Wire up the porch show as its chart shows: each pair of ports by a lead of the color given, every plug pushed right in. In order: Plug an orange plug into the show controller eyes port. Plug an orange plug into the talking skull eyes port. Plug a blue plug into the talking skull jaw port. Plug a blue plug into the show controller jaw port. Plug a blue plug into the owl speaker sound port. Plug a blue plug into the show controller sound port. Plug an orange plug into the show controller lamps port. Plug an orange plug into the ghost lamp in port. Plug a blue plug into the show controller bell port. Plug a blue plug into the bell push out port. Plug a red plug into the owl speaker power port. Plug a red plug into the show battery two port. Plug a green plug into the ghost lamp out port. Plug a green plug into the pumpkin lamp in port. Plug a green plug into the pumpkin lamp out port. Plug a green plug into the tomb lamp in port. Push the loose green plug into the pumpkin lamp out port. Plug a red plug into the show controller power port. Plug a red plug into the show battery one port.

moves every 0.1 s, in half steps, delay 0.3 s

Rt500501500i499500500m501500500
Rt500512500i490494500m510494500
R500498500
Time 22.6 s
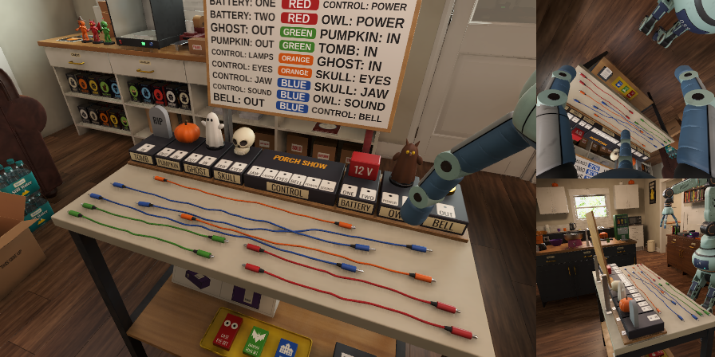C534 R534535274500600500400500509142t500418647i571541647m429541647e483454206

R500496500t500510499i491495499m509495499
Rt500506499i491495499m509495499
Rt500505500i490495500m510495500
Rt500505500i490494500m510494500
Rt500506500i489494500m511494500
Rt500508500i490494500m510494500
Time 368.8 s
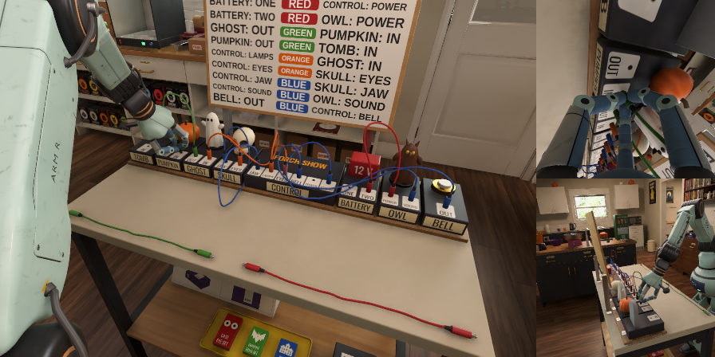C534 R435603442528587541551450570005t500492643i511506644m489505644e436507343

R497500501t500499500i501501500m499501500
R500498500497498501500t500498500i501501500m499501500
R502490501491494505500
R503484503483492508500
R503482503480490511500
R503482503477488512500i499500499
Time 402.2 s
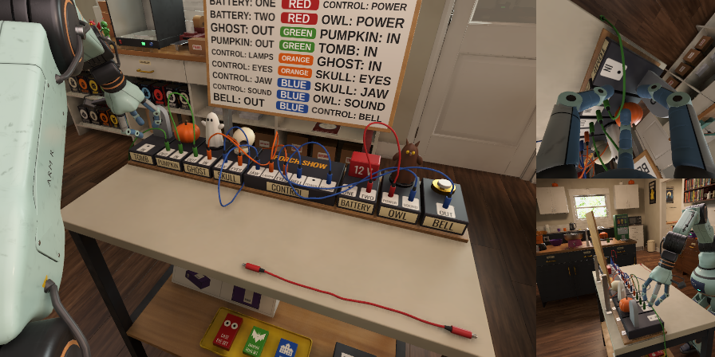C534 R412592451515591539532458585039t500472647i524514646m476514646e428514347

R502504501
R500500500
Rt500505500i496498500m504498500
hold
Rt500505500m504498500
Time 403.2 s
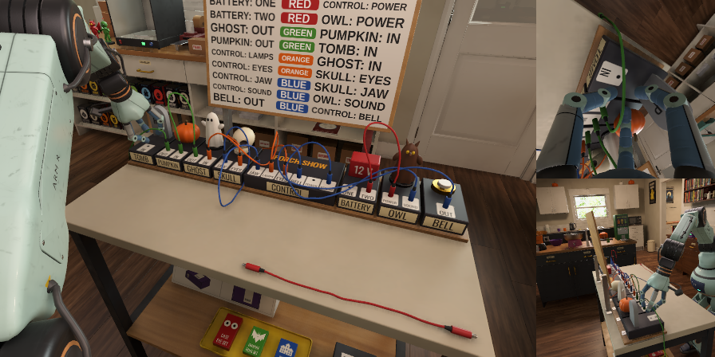C534 R413598453515591540532458585029t500479647i520511646m480512646e428517349

Rt500505500i496498500m504498500
Rt500505500i496498500m504498500
Rt500505500i496497500m504498500
Rt500505500i496497500m504497500
Rt500505500i496497500m504497500
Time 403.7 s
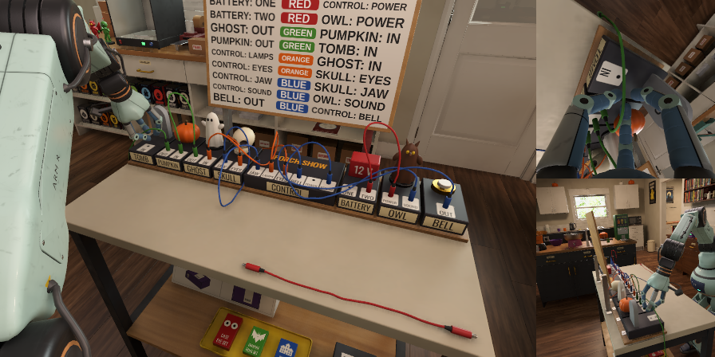C534 R413598453515591540532458585014t500487647i514508646m486508647e428517349

Rt500505500i496498500m505497500
Rt500503500i496498500m505497500
Ri495497499m505497499
Rt500504498i496497498m505497497
Rt500509496i491495495m509494494
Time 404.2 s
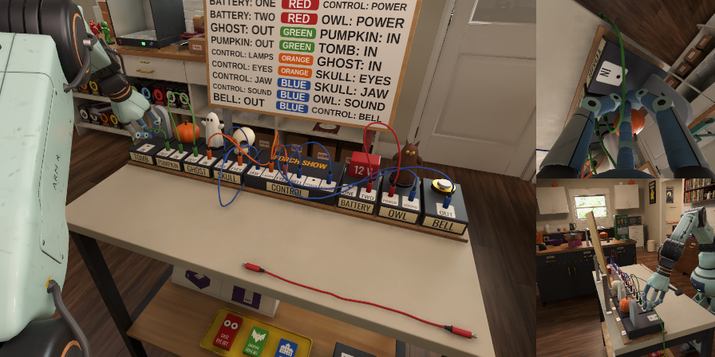C534 R413598453515591540532458585002t500494647i509505647m491505647e428517349

Rt500513493i487492491m514492490
Rt500514493i485491490m516491490
Rt500513493
hold
Rm515490490
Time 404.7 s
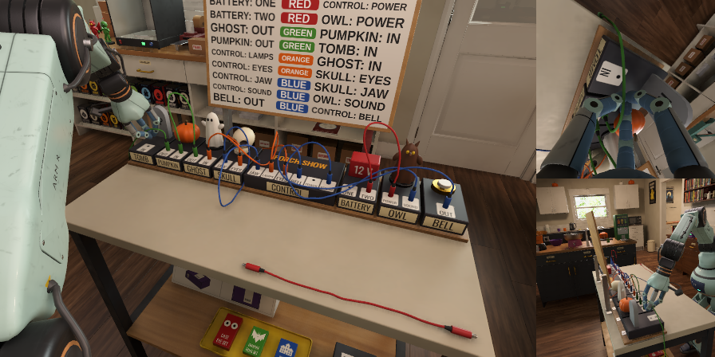C534 R413598453515591540532458585000t500495647i506505647m494504647e428517349

R489496500500496500500
R474492499499490502500
R460488497497486501500
R451486496496484500500
R446482494496482500500
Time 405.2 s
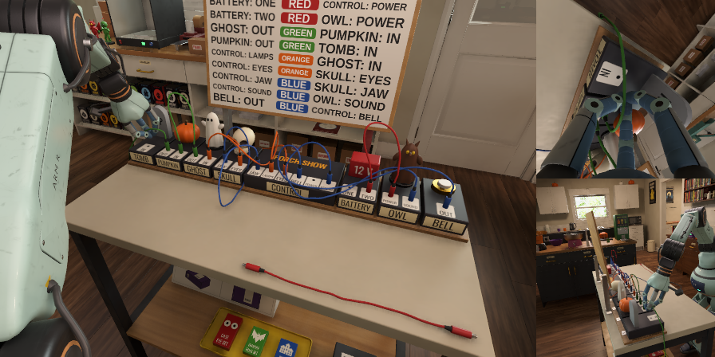C534 R412597453514591540531458585000t500495647i506505647m494505647e428517349

R447480492497482501500
R449478486497482501500
R446476483497482501500
R446476478497482501500
R448478475496480500500
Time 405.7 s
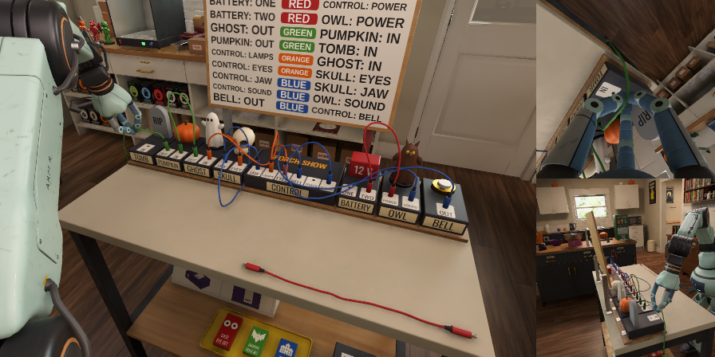C534 R399593452508592539518461590000t500495647i506505647m494505647e423518348

R449478473496480500500
R450480469497482501500
R453484468497484501500
R460486471496484500500
R472488479497488501500
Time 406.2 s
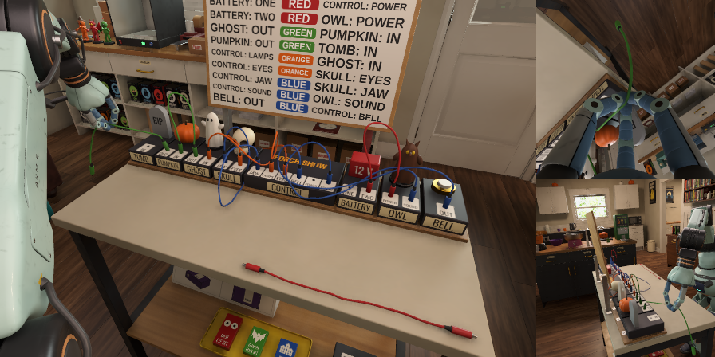C534 R385587446501593536501464593000t500495647i506505647m494505647e420515345

hold
hold
hold
hold
hold
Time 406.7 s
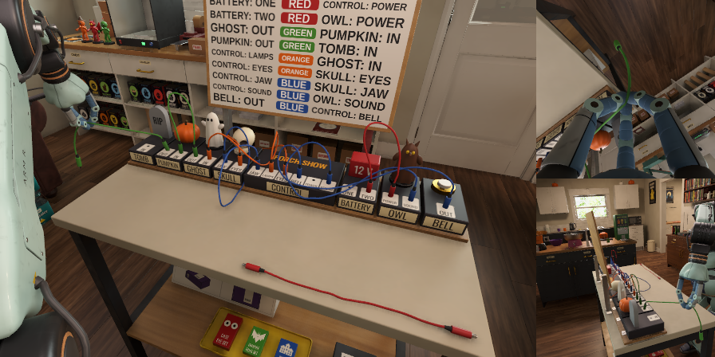C534 R377584440496594535490465593000t500495647i505505646m494505647e418512342

hold
hold
hold
hold
hold
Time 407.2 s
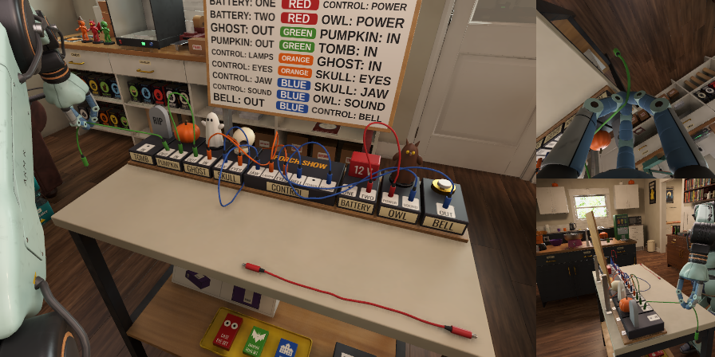C534 R377584440496594534490465593000t500495647i505505646m494505647e418512342

hold
hold
hold
hold
hold
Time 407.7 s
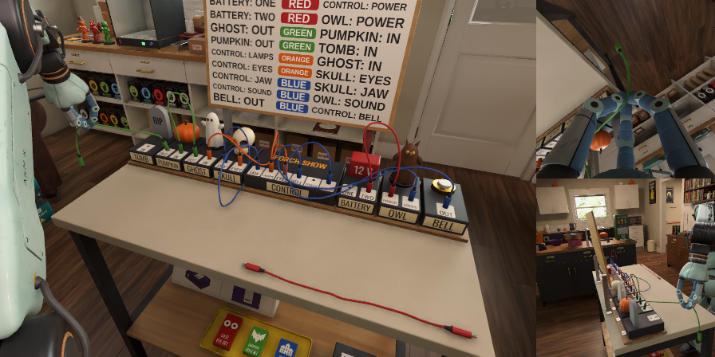C534 R377584440496594534490465593000t500495647i505505646m494505647e418512342

hold
hold
hold
hold
hold
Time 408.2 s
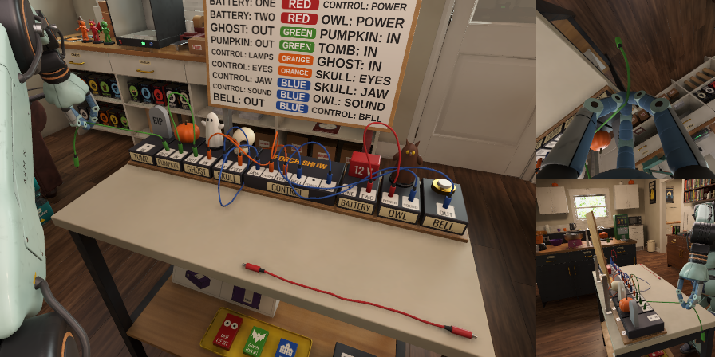C534 R377584440496594534490465593000t500495647i505505646m494505647e418512342

hold
hold
hold
hold
hold
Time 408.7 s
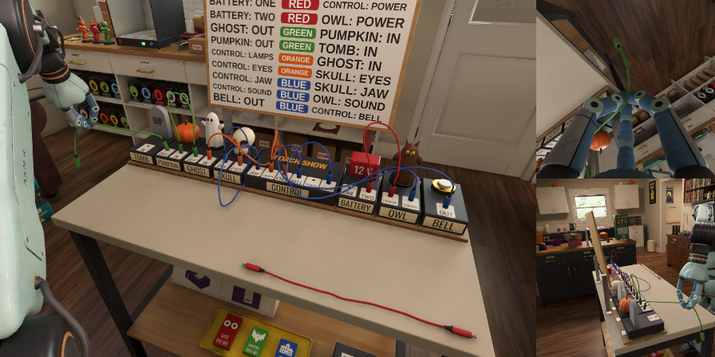C534 R377584440496594534490465593000t500495647i505505646m494505647e418512342

hold
hold
hold
hold
hold
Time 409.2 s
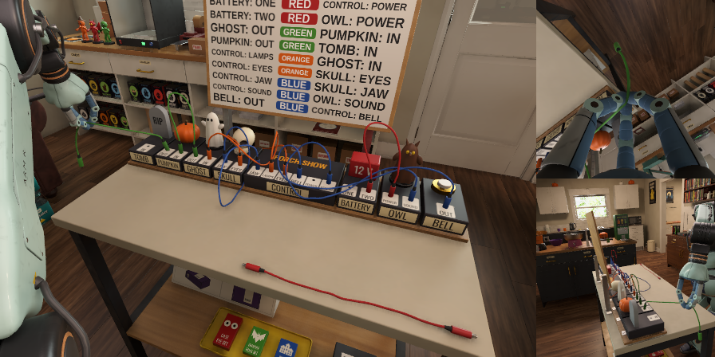C534 R377584440496594534490465593000t500495647i505505646m494505647e418512342

hold
hold
hold
hold
hold
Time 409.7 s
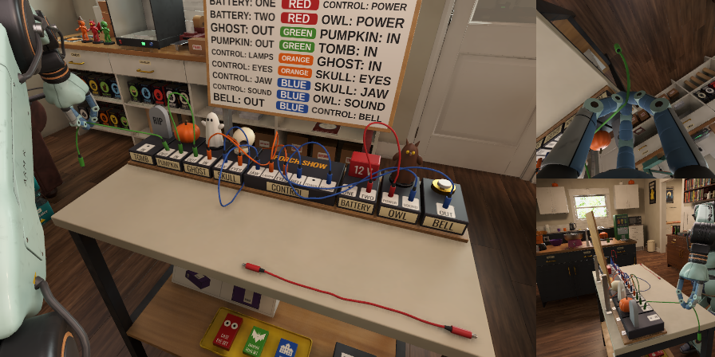C534 R377584440496594534490465593000t500495647i505505646m494505647e418512342

hold
hold
hold
hold
hold
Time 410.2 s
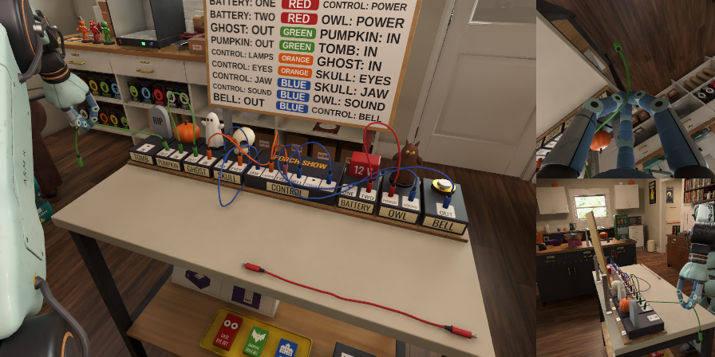C534 R377584440496594534490465593000t500495647i505505646m494505647e418512342

hold
hold
hold
hold
hold
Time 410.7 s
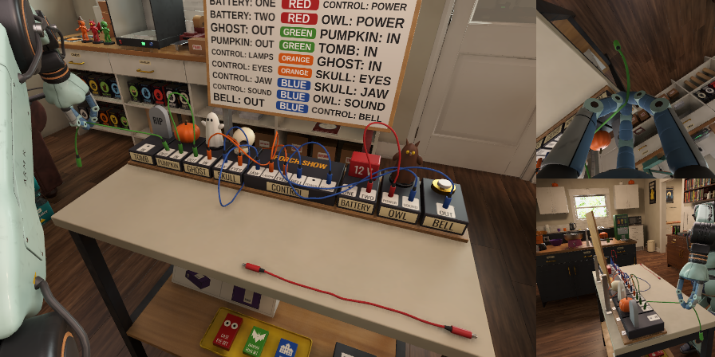C534 R377584440496594534490465593000t500495647i505505646m494505647e418512342

R509500480492486508500
R520500459485468513500
R527496444482458516500
R528498436478454514500
R533500429477448512500
